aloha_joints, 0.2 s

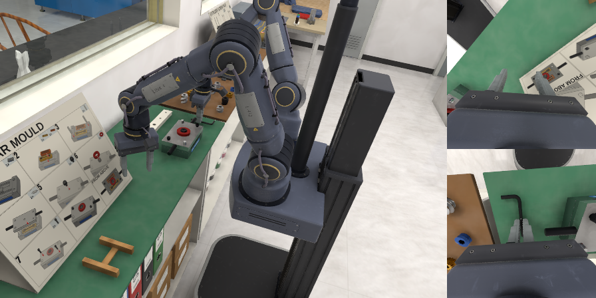R joints 12 29 17 119 -43 42 37, 390 -198 20, 0 1 -100, -2 100 1, 6. L joints 2 20 -4 108 -24 52 -36, 422 274 86, 0 0 -100, 71 71 0, 61. Torso joints 508. Base. Camera 45 984 724, 16 -81 -56, -95 -27 13
[0.029, 0.356, -0.073, 1.891, -0.417, 0.901, -0.624, 0.55, 0.205, 0.510, 0.295, 2.081, -0.755, 0.738, 0.644, 0.05, 0.508, 0.000, 0.000, 0.000]

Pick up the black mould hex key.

[0.029, 0.356, -0.073, 1.891, -0.417, 0.900, -0.624, 0.55, 0.265, 0.432, 0.346, 2.061, -0.562, 0.764, 0.659, 0.00, 0.508, 0.000, 0.000, 0.000]
